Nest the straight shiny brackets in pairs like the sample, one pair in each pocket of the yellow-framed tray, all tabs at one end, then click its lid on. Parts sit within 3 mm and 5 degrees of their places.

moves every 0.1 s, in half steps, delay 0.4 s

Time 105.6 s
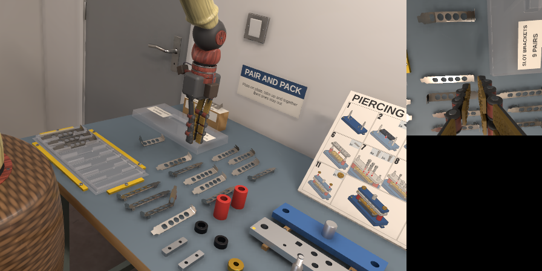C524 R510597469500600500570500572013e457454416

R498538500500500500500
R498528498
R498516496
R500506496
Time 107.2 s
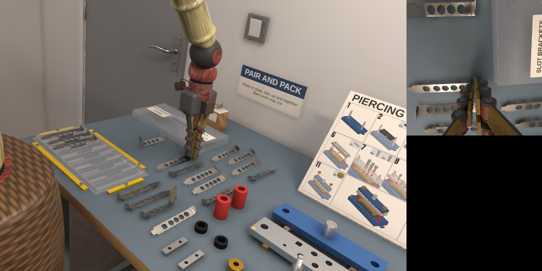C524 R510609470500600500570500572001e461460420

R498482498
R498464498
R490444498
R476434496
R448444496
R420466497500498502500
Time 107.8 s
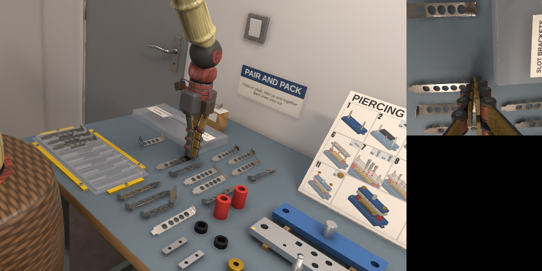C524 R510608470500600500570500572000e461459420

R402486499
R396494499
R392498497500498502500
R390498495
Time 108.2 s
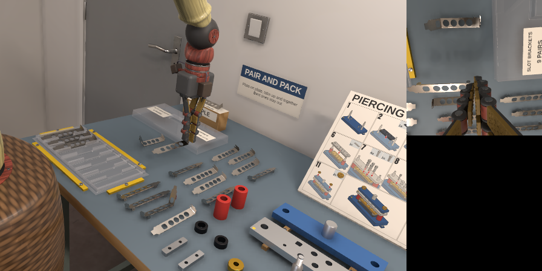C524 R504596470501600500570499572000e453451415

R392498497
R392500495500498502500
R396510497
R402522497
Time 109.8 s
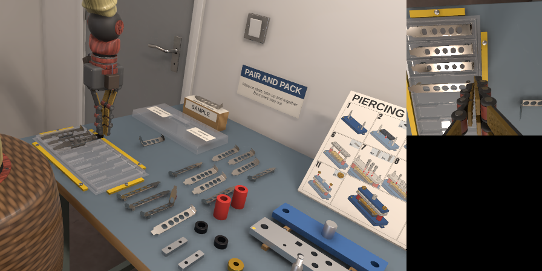C524 R447602470500600501568499574000e427445415

R500500496500500500507
R500498498
hold
hold
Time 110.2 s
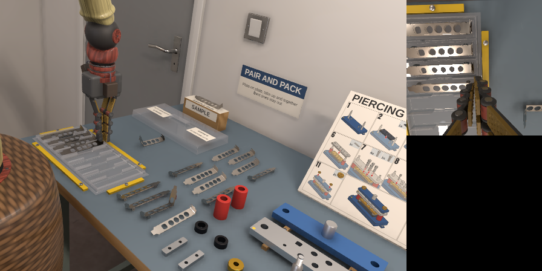C524 R447607470502600503567497574000e428448417

hold
hold
hold
R500482496
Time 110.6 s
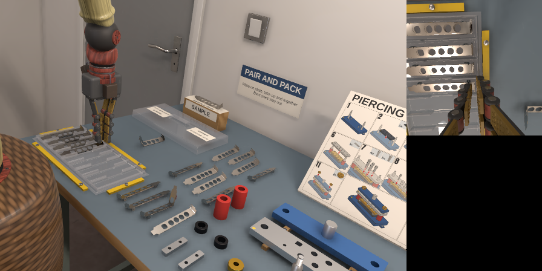C524 R447607470502600502567497574012e428448418

R502468496500496500500
R510452492500482500500
R522450486500462500500
R540462480500434500500
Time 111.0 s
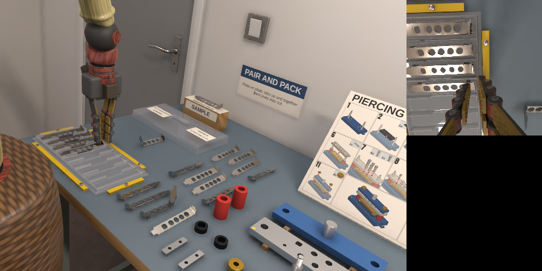C524 R447607470502600502567497574013e428448418

R552484472498412500500
R558494469498402500500
R558498469498400500500
R558498467498398500500
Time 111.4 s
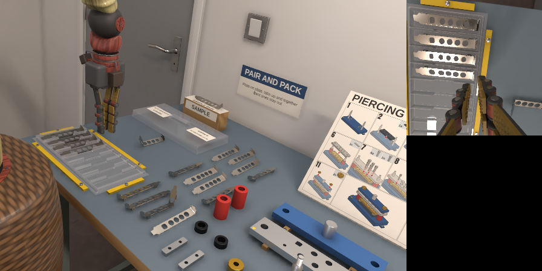C524 R449599469501600503556497583013e427443411

R558496467498396498500
R560496467500396498500
R560498467500394498500
R562498465498394496500
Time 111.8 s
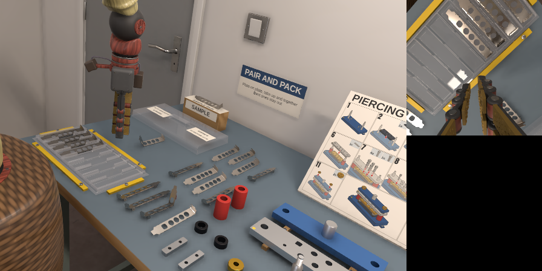C524 R462597462499600502481497598013e432443408

R562498465498392496500
R562496467500390498500
R564496465500388498500
R562496465500392498500
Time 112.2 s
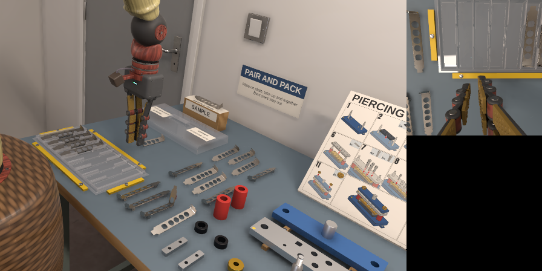C524 R475597455498600501417498556013e438443405

R558498467500396498500
R550498474500412498500
R534498480500438498500
R518498488500464498500
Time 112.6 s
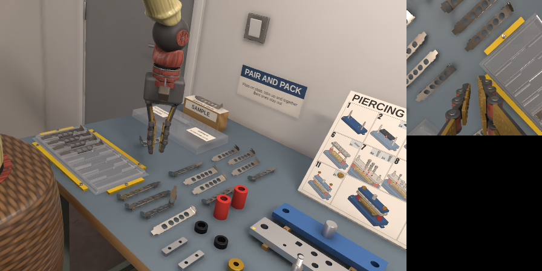C524 R489597448499600500402499478013e444444403

hold
hold
R498496500500500498500
hold
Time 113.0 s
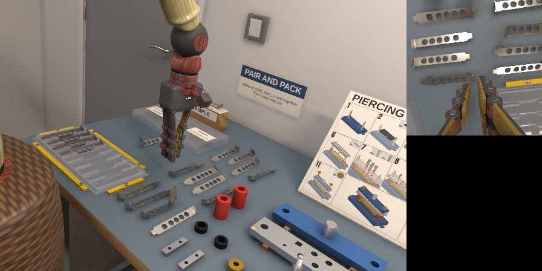C524 R499597443499600500429500429013e449445401

hold
R500516498
R500534498
R500544498
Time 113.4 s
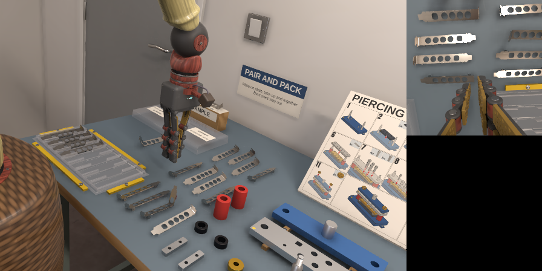C524 R499597443500600500432500427013e449445401

R502540500
R500530498
R498516498
R498504498
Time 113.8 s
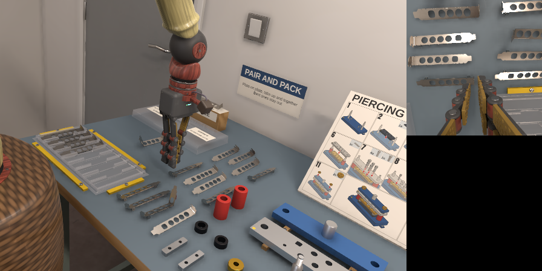C524 R499602443500600500432500427013e451448403

hold
hold
R500498498500500500487
hold
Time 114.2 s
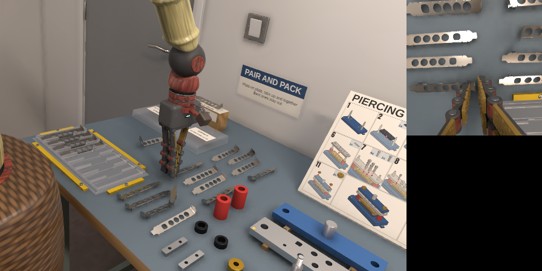C524 R499609443500600500432500427013e455451406

hold
hold
hold
hold
hold
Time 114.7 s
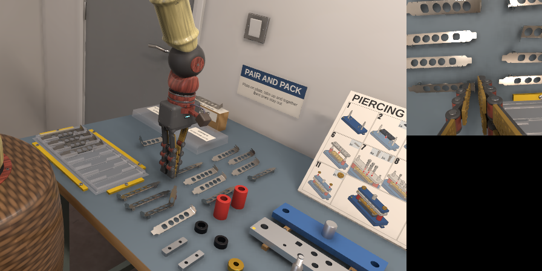C524 R499609443500600500432500427013e455452406

hold
R500482498
R498464498500502500500
R494444500500510500500
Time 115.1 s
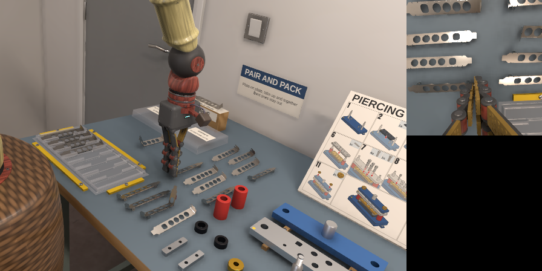C524 R499609443500600500432500427001e455452406

R484436504500524500500
R468446512500554500500
R454466522500580500500
R444486527500596502500
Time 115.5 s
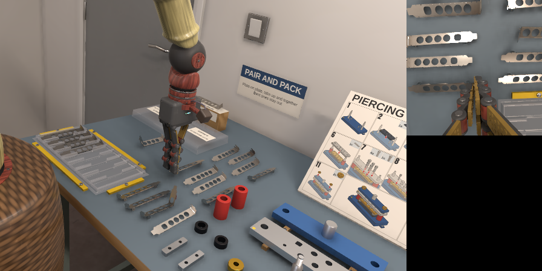C524 R499605443500600500431500427000e453450405

R442496527502602502500
R440498525502604502500
R440498525502604502500
R442498525502606500500
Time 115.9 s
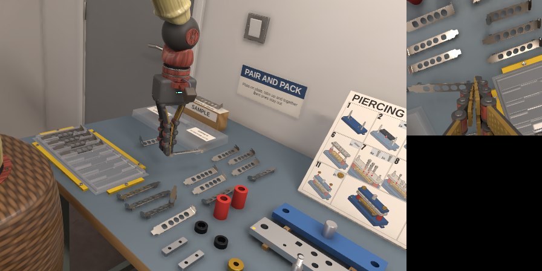C524 R493595446501600500410501457000e444444401

R442498527500606500500
R442496527502604502500
R442496527502604502500
R442496525502604502500
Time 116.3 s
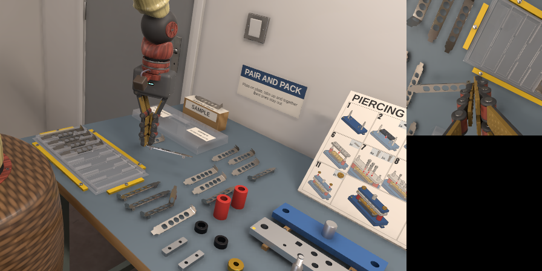C524 R480594452500600500405500532000e438442403

R442498525502604502500
R442500527502606500500
R442510527502606500500
R444520525502600502500
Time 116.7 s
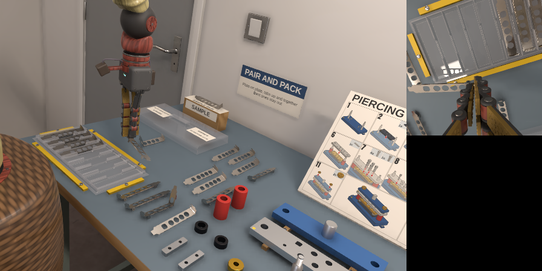C524 R467594459501600500456501590000e433442405

R456524518502578502500
R474522510502550502500
R488514502502526502500
hold
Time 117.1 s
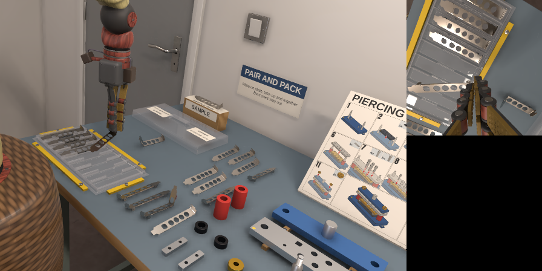C524 R455596465501600500532500595000e428442408

hold
hold
R494506500502500498500
R490516504506498496500
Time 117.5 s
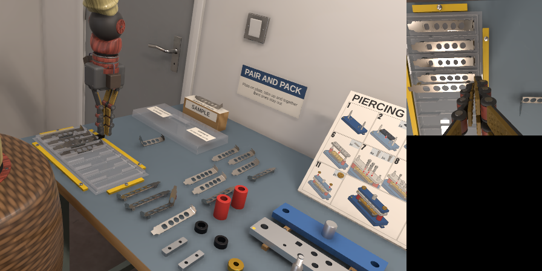C524 R448600468500600500566500575000e427445413

R490518502506498496500
R494516500504500498500
R498512500
R500506500502500500510
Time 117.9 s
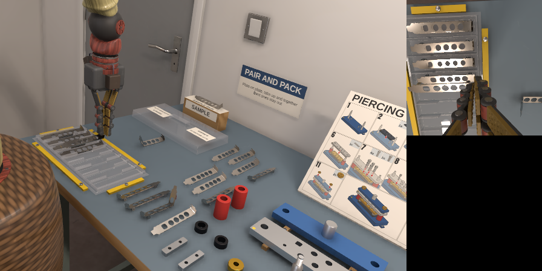C524 R447601468500600501568499573000e427445413

R500500498502500498507
R500496496
R500496496500500500500
hold
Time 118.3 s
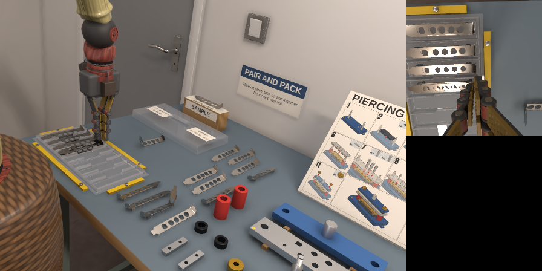C524 R446606469502600503567496574000e427447416

hold
R500496498
hold
hold
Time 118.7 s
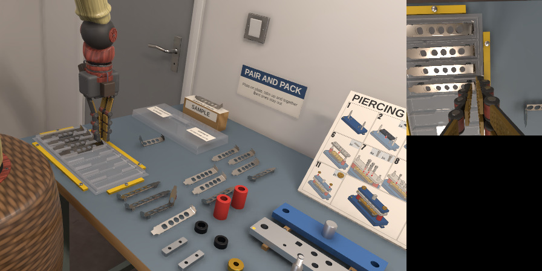C524 R446606469503600504567495574011e426447416

hold
R500484498
R504468498
R522456504
R544454508
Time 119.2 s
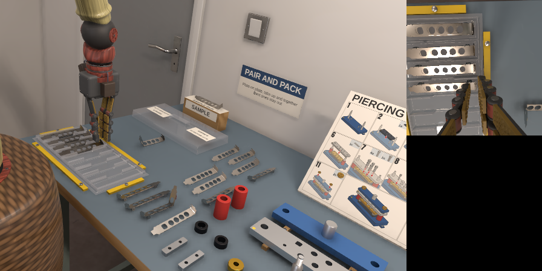C524 R446606469503600504567495574013e426447416

R576468517
R602486525498500502500
R616498527
R620498529498498500500
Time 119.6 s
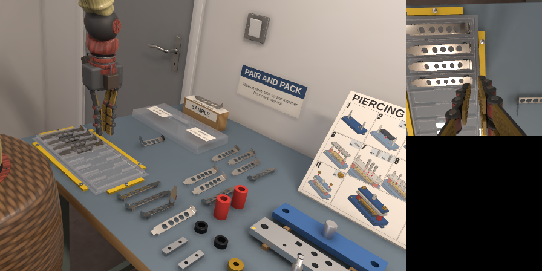C524 R449599470503600504567495574013e426444412

R620498525
R620496525
R620496525498500498500
R620498527
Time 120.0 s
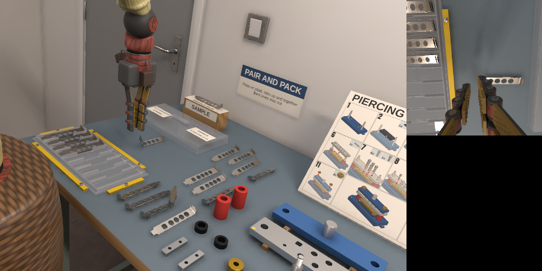C524 R471597476501600503567497574013e435446415

R622498529
R622498529500498498500
R620496527
R618498527500500500500
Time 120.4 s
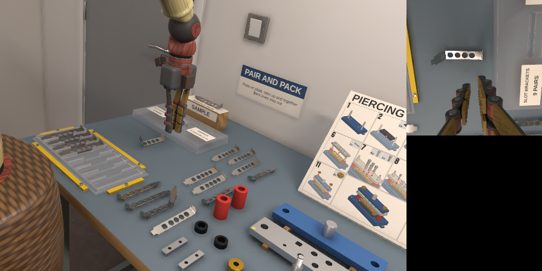C524 R498597482500600502567498575013e449453420

R616496527498500500500
R608498525
R580498517
R548498510
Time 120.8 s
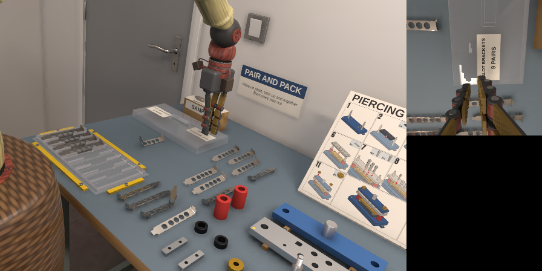C524 R524597488500600501566499575013e464463426

R520494504
hold
hold
hold
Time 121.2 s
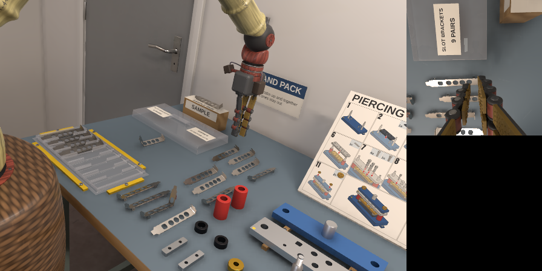C524 R545597493499600500566501575013e476475430

hold
R500498498
R500506498
R498524498500498500500
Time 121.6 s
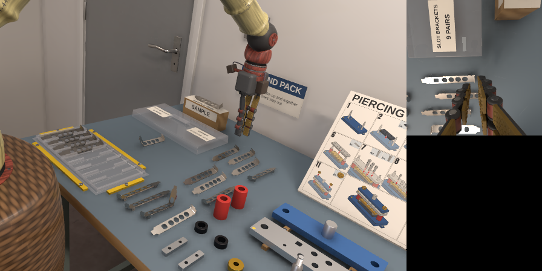C524 R546597493500600500566500575013e478476430

R498540498
R498544500
R498534500
R498522498
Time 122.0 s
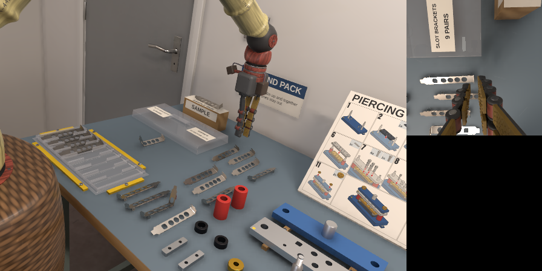C524 R546598493500600500566500575013e478477430

R498510496
hold
hold
hold
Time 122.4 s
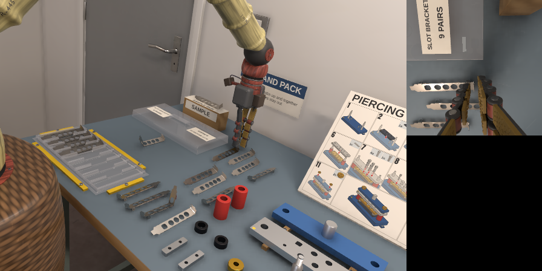C524 R546607494500600500565500576013e480482433

R500496498500500500487
hold
hold
hold
hold
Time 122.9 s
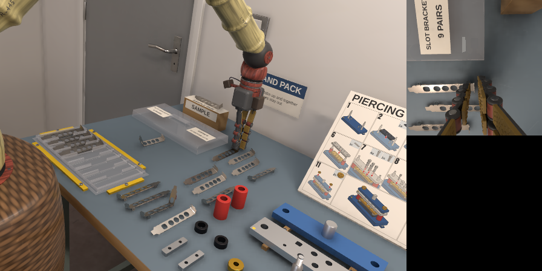C524 R546609493500600500565500576013e480482433

hold
hold
hold
R498482498
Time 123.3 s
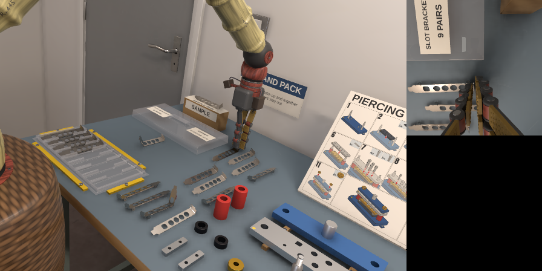C524 R546608493500600500565500576004e480482433

R498466498
R490444496
R474434488
R444442481
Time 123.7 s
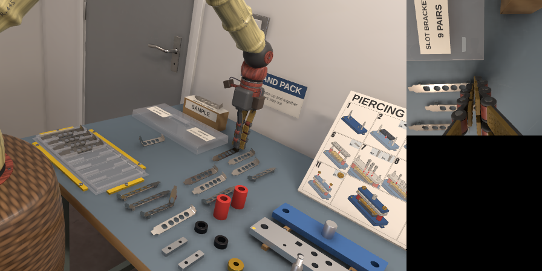C524 R546608493500600500565500576000e480482433

R412466471
R392486463
R386494461500502500500
R384498461
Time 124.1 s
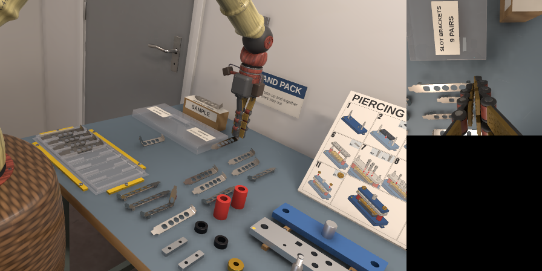C524 R542597492500600500565499576000e476475430

R384498461
R384496461
R384496459
R384498459500502504500
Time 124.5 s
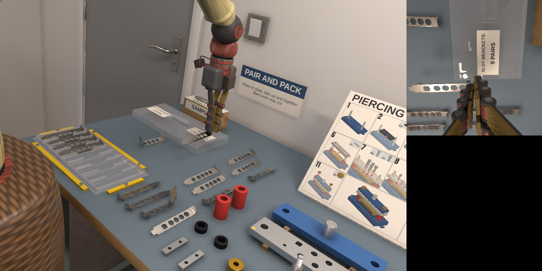C524 R519595485501600501566498575000e463461424

R384498459
R384498461
R386498461498502502500
R390510461
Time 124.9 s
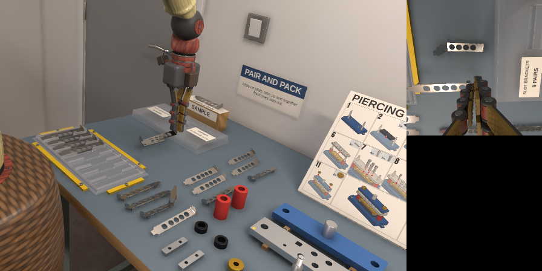C524 R493594477501600501566499575000e449452418

R396524463
R422530473
R452526482
R478514492
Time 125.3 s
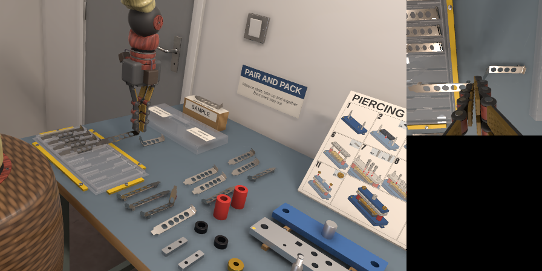C524 R468595469501600500567499574000e436445412

R494504496
hold
hold
R500506498502500500500
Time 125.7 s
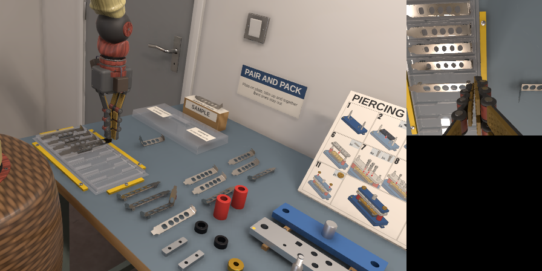C524 R453601464500600500567500574000e429445411

R500516498504498500500
R500522498
R500520498502500498500
R500512498
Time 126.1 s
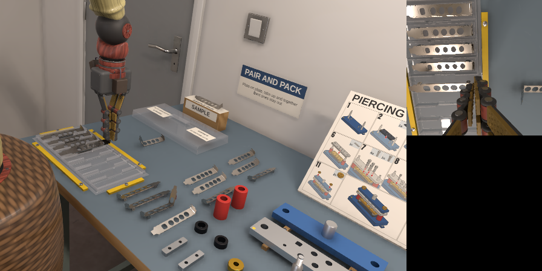C524 R453602464500600500567500574000e429445411

R498506498502500500510
R498500498502500500507
R500498496500500500500
hold
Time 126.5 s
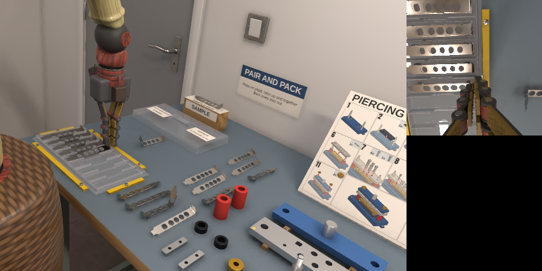C524 R453607464501600501567498574000e431447414

hold
hold
hold
hold
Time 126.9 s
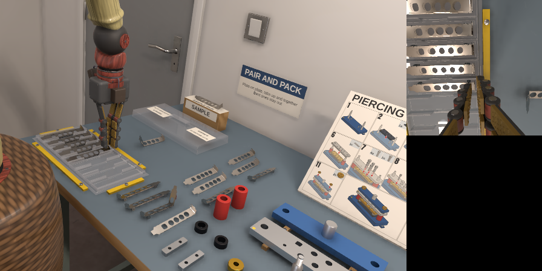C524 R453607464501600502567498574012e431448414

R500482498
R502468496500496500500
R504454486500482500500
R508450474500462500500
R516462458500432500500
R521484444498408500500
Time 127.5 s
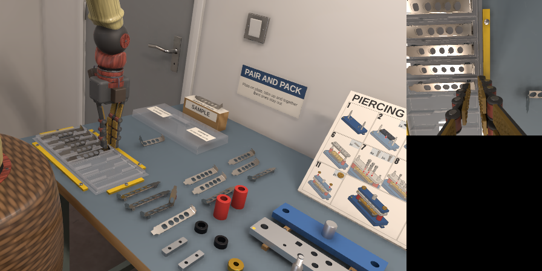C524 R453606464501600502567498574013e430447414

R523496438498398500500
R523498440498396500500
R523498438498394500500
R523496436498394498500
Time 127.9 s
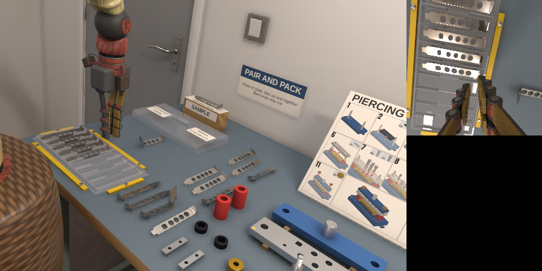C524 R455597459500600502542498591013e428442405

R523496436500394498500
R521498438500394498500
R523498438498394498500
R523498438498394498500
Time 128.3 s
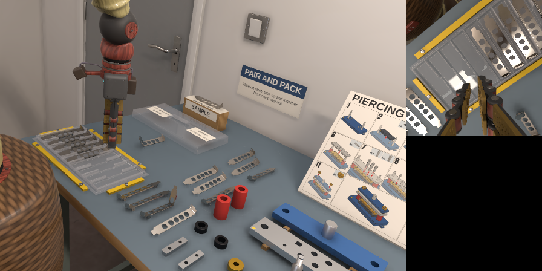C524 R460597446499600501467498594013e429440398

R523498438498396498500
R521498440498398498500
R523496440500400498500
R523498440500398498500
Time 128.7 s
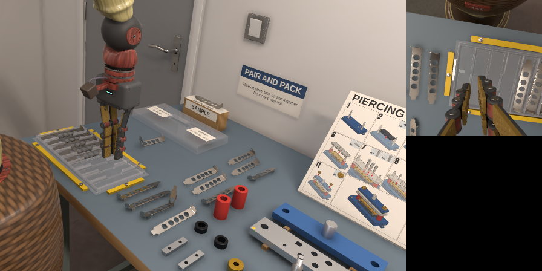C524 R464597434499600501415498552013e430439391

R520498448498410498500
R514498462498436498500
R508498478498462498500
R502498490
